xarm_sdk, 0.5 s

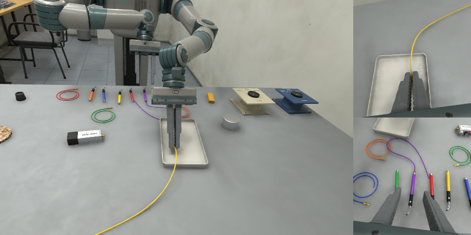R 571 55 56, 57 1 -82, 2 -100 0, 50. L 936 123 27, 59 1 -81, 3 -100 0, 5. Camera 1369 -4 427, -80 22 -56, 18 98 13
right.set_servo_cartesian([570.6, 55.2, 56.0, 179.9, -34.5, 1.4])
right.set_gripper_position(334)
left.set_servo_cartesian([935.6, 122.6, 27.1, 179.8, -36.1, 1.6])
left.set_gripper_position(34)

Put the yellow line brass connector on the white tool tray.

right.set_servo_cartesian([570.4, 54.3, 56.0, 179.9, -34.6, 1.3])
left.set_servo_cartesian([934.9, 121.1, 27.7, 179.7, -36.1, 1.6])
left.set_gripper_position(2)
